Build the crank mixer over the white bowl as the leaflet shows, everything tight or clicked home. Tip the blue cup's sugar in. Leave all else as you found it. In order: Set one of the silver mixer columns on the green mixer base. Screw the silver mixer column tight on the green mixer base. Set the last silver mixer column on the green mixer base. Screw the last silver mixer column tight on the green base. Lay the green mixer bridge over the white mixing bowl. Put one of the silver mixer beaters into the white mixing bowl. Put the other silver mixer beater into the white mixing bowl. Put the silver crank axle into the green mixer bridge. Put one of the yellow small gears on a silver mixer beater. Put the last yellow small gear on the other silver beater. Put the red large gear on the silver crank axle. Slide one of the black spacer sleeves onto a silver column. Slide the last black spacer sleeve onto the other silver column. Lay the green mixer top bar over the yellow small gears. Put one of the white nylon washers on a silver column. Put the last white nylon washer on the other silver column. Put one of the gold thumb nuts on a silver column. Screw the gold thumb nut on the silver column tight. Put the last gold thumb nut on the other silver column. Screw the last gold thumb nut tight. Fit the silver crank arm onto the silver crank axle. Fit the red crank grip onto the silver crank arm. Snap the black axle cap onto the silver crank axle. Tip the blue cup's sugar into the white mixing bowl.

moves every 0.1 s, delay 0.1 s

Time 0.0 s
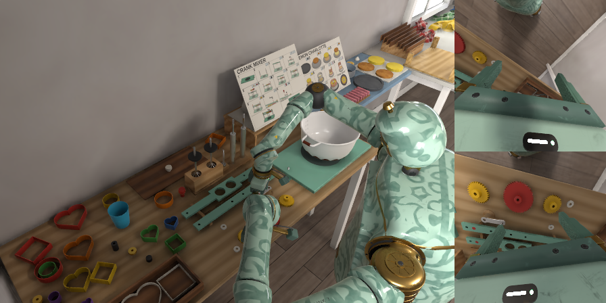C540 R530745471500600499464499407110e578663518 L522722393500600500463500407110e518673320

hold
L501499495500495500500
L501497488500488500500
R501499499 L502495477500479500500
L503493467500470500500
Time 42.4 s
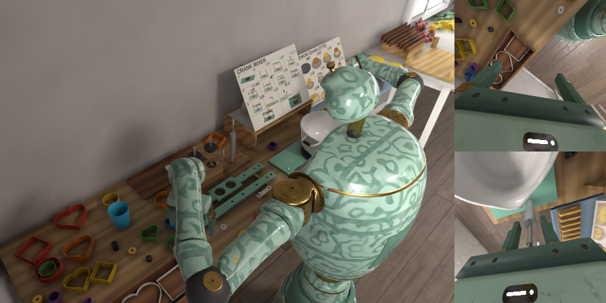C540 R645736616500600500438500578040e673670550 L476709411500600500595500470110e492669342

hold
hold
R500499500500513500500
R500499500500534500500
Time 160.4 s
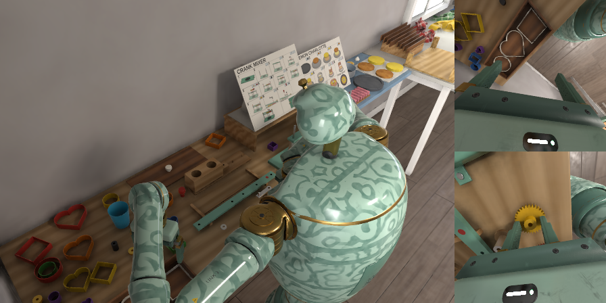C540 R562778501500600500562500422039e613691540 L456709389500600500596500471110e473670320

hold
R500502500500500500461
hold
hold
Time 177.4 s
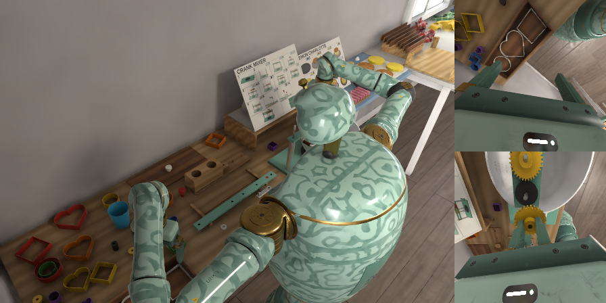C540 R596713567499600500585500447022e656667528 L456709389500600500596500471110e473670320

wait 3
R500499500
hold
R499499500
hold
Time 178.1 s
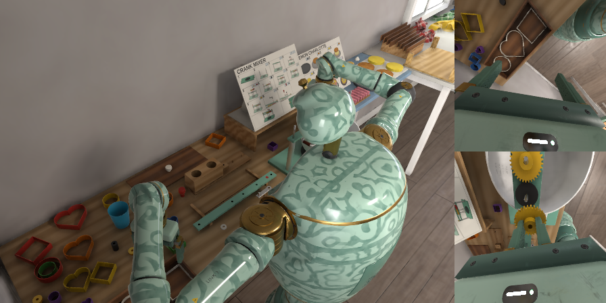C540 R596713567500600500585500447022e656667528 L456709389500600500596500471110e473670320

R500499500
hold
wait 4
R505500506
R509500513
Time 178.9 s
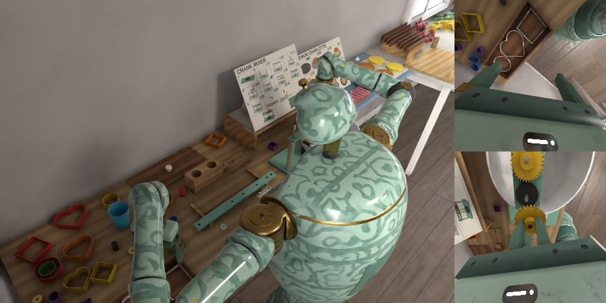C540 R596713568499600500585500447022e655667528 L456709389500600500596500471110e473670320

R512500517
R512501517e498496499
R508504512
R503506505
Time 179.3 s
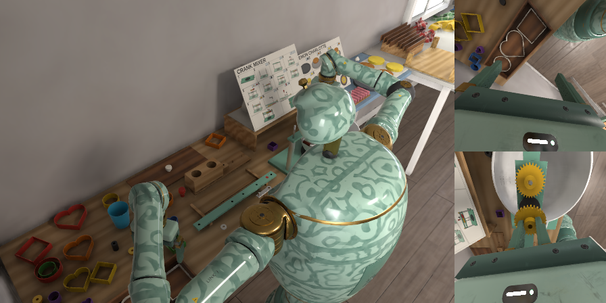C540 R601714575499600500585500447022e655666528 L456709389500600500596500471110e473669320

R501505501
hold
hold
R501500499
hold
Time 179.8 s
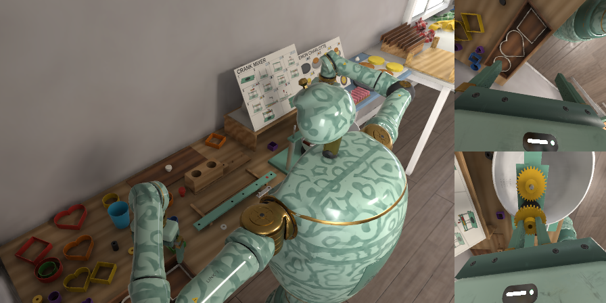C540 R601715576500600500585500447022e655666528 L456709389500600500596500471110e473669320

R500503500
R500506500
hold
hold
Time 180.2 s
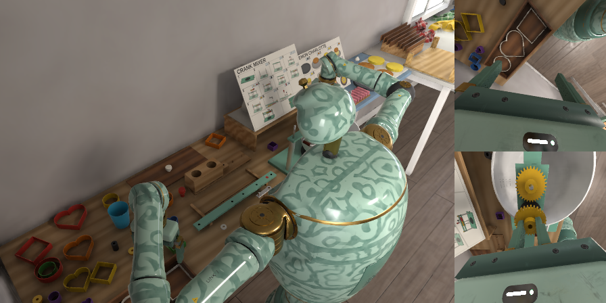C540 R601717576500600500585500447022e655667528 L456709389500600500596500471110e473669320

hold
R500508500
R500517500
R500520500
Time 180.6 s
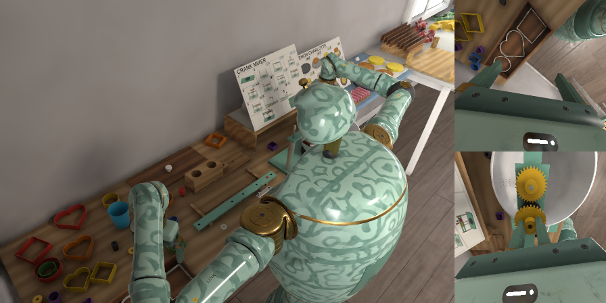C540 R601718576500600500585500447022e655667528 L456709389500600500596500471110e473669320

R500519500
R500515500
R500509499
R501504500
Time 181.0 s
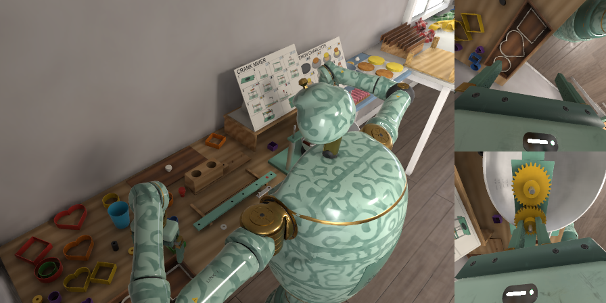C540 R601726576500600500585500447022e655669528 L456709389500600500596500471110e473669320

R501501500
hold
hold
R500500500
R500499500500500500520
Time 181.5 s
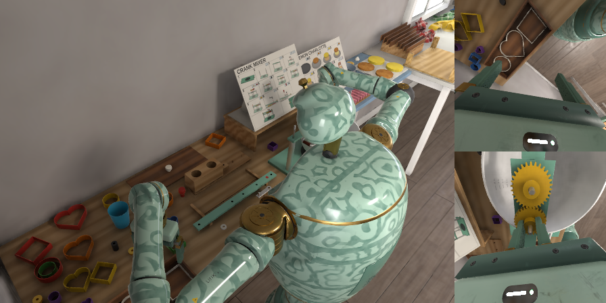C540 R601728576500600500585500447022e655669528 L456709389500600500596500471110e473669320

hold
hold
hold
R500498499
R500490499
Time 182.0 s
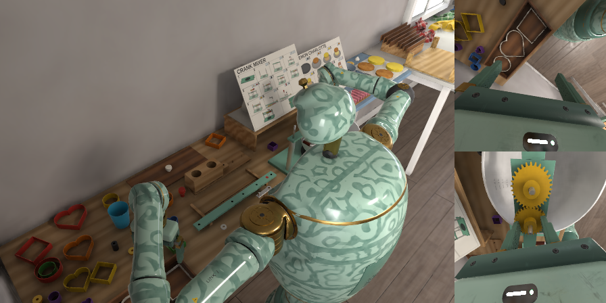C540 R601728576500600500585500447042e655669528 L456709389500600500596500471110e473669320

R500480499
R498469495
R494463488
R484472473500501499500
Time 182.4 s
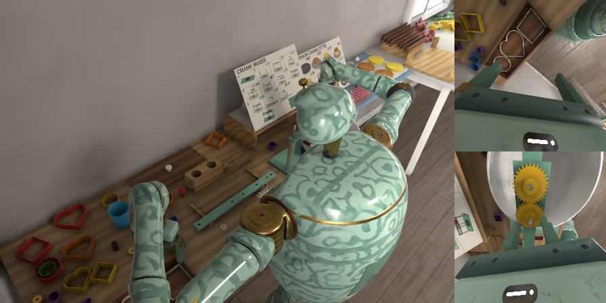C540 R601720575499600500585501447042e656668528 L456709389500600500596500471110e473669320

R475487460
R472494454
R471495453499501500500
R471497453499502500500e491491504
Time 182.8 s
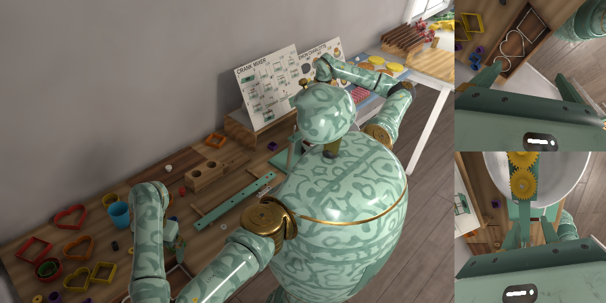C540 R593712562500600501584501446042e655667528 L456709389500600500596500471110e473669320

R471499452e487488507
R471499452499501500500
R472503453499501500500
R474516456499501500500
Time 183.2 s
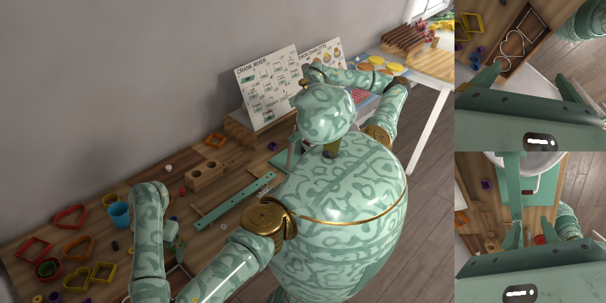C540 R579710539500600501583501444042e650662531 L456709389500600500596500471110e473669320

R476528461
R477535463499501501500
R478537464e467504513
R479537465499501500500
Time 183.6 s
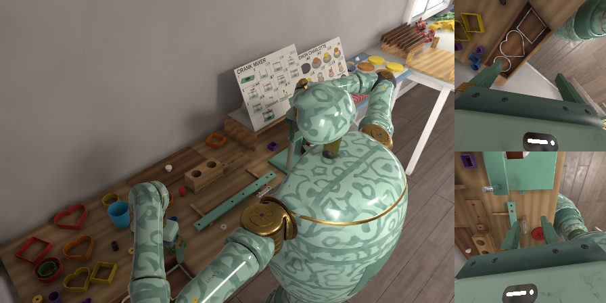C540 R568721521500600501582500443042e638662536 L456709389500600500596500471110e473669320

R479537464
R478537464500501501500
R478537465500501501500
R479537464
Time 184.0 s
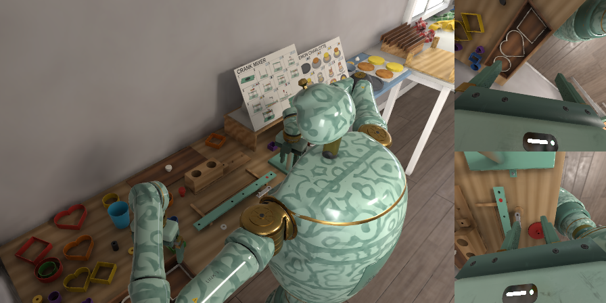C540 R560735508501600501582500442042e618666542 L456709389500600500596500471110e473670320

R479537465499501501500
R478538464e449528493
R478537465500501501500
R480534467
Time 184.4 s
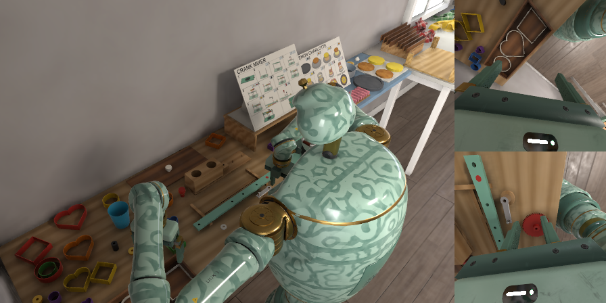C540 R549753491500600500581500441042e596677541 L456709389500600500596500471110e473670320

R482531470
R487523478
R492515485
R496507492
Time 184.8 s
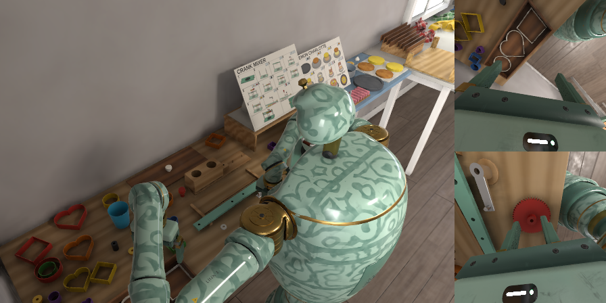C540 R541766478500600501580500440042e580689535 L456709389500600500596500471110e473669320

hold
hold
hold
hold
hold
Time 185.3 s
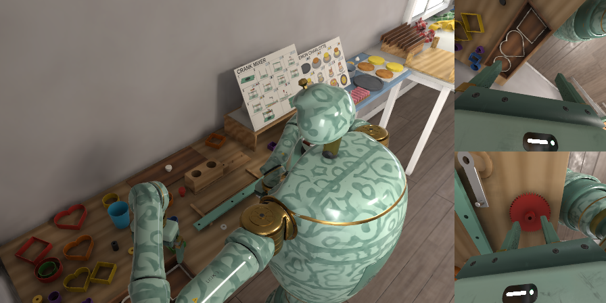C540 R540768476500600500580500441042e579691533 L456709389500600500596500471110e473669320

R501500500
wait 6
R499508500
R498516500
R499519499
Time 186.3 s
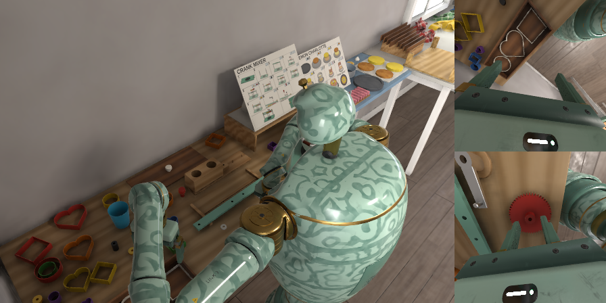C540 R540771476500600500580500440042e579692533 L456709389500600500596500471110e473669320

R499517500
R500514500
R500510500
R500505499
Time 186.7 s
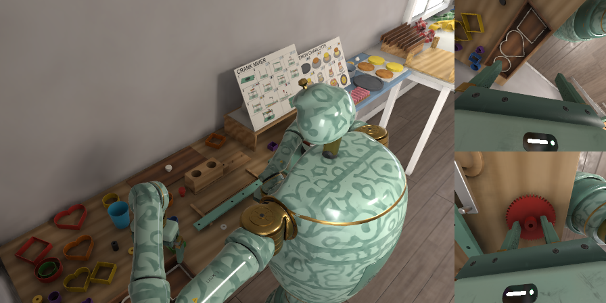C540 R540778476500600500580500440042e579697532 L456709389500600500596500471110e473669320

R500502500
Re498497500
R501500500500500500460
R501500500500500500460
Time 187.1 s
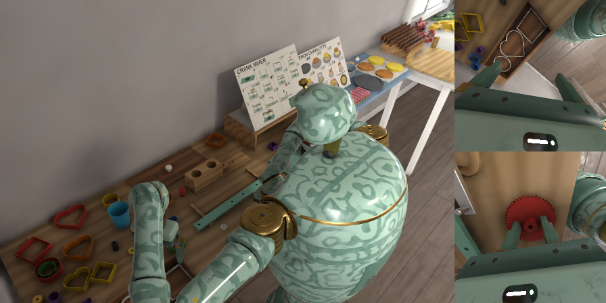C540 R539778476500600500580500441042e578697531 L456709389500600500596500471110e473669320

R500500500500500500460
R500501500
hold
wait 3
R501491501
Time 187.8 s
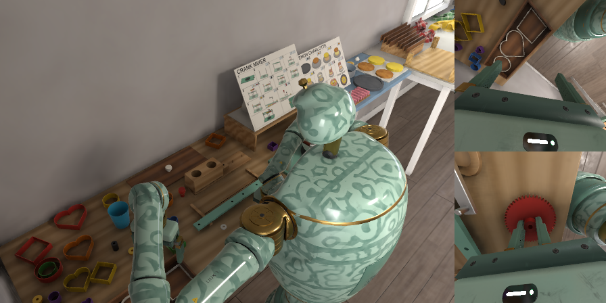C540 R540778476500600500580500441023e578697531 L456709389500600500596500471110e473669320

R502481502500501500500
R506470509
R512462518500502500500
R517459524500503500500
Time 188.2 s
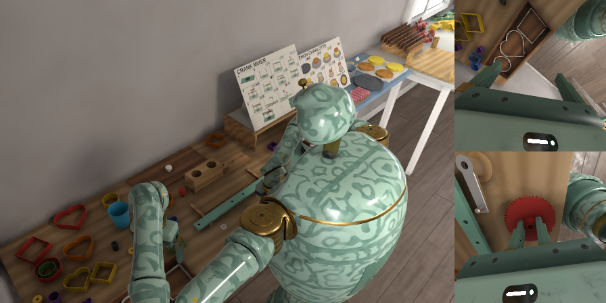C540 R541768479499600500580501440023e580692534 L456709389500600500596500471110e473669320

R520460528500503499500
R521461530500504499500e540467513
R520460530500504500500e543467509
R520460530500503499500
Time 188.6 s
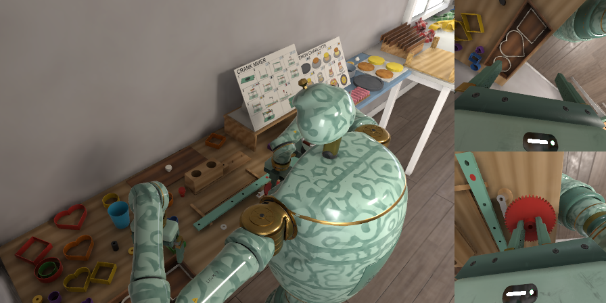C540 R549753490499600500577501436023e596678541 L456709389500600500596500471110e473670320

R521461530500503499500
R521461531500504500500
R521461531500504500500
R520460531500503499500
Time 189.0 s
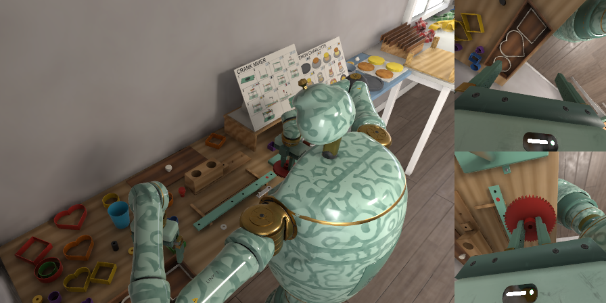C540 R559734506499600500573501431023e618667542 L456709389500600500596500471110e473670320

R520460531500503499500
R520460530500504500500
R521461531500504500500
R523467534500504499500
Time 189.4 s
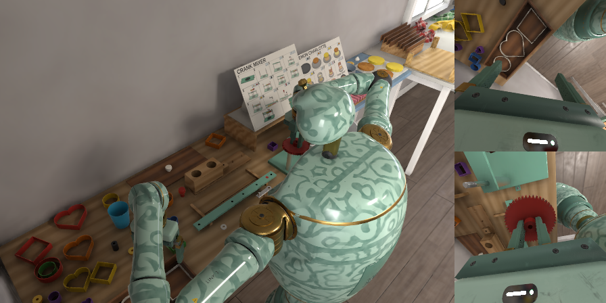C540 R566718518499600500570501428023e636661537 L456709389500600500596500471110e473670320

R525474538500504499500
R526485542500504500500
R528493545501505500500
R530496546501505499500
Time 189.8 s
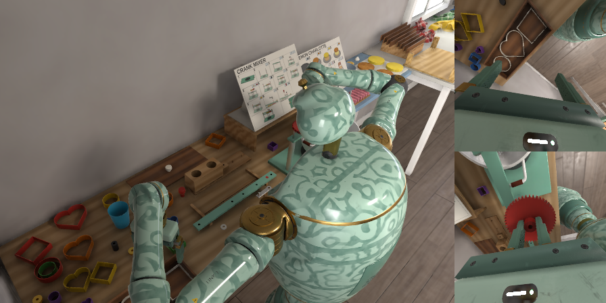C540 R578707537499600499565500424023e649662531 L456709389500600500596500471110e473670320

R530497546501505499500
R529498546501505500500
R529497546501505500500
R530497546501505500500e502498497
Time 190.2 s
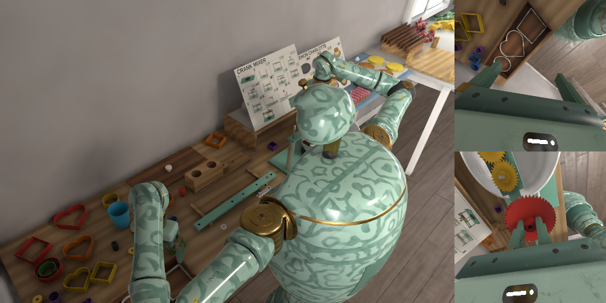C540 R590706555499600500559500419023e655666528 L456709389500600500596500471110e473670320

R530497546501505499500
R530497546501505499500
R529497546501505500500
R527497543501505500500
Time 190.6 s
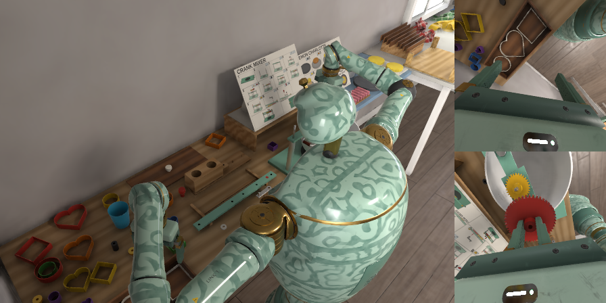C540 R603705575499600499553500415023e655665528 L456709389500600500596500471110e473669320

R525497538501505499500
R519498528
R512498518501502500500
R506498509
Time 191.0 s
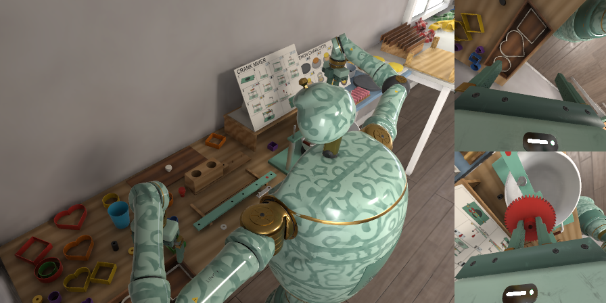C540 R614705591500600499547500412023e650663531 L456709389500600500596500471110e473669320

hold
hold
hold
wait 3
R506500503
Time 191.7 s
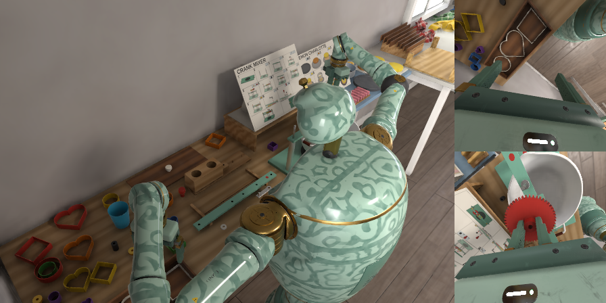C540 R614704593499600500547500412023e649662531 L456709389500600500596500471110e473669320

R513500506
R520499510
R525499513
R524500512501500499500
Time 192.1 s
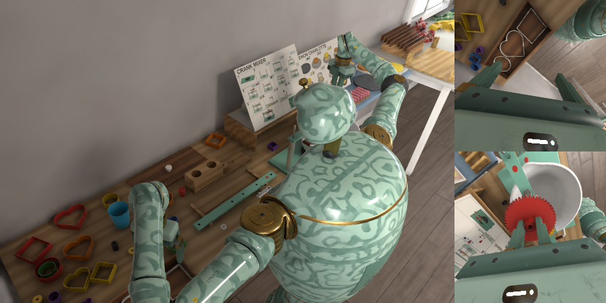C540 R621704597499600499547500412023e649662531 L456709389500600500596500471110e473669320

R519502510
R511504506
R504506502
hold
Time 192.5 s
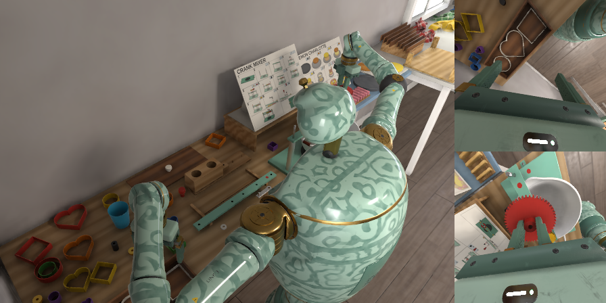C540 R628706600500600500547500412023e648662532 L456709389500600500596500471110e473669320

hold
hold
hold
R501503500
R501506500
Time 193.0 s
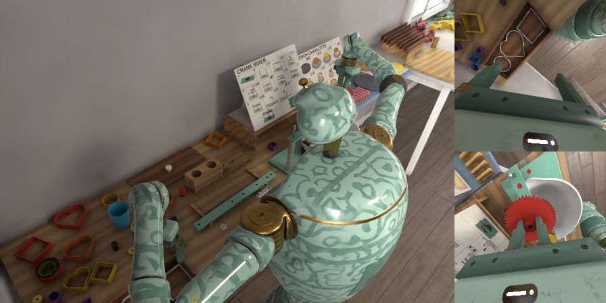C540 R628707600500600500547500412023e648662532 L456709389500600500596500471110e473669320

R500505500
R500501500
hold
hold
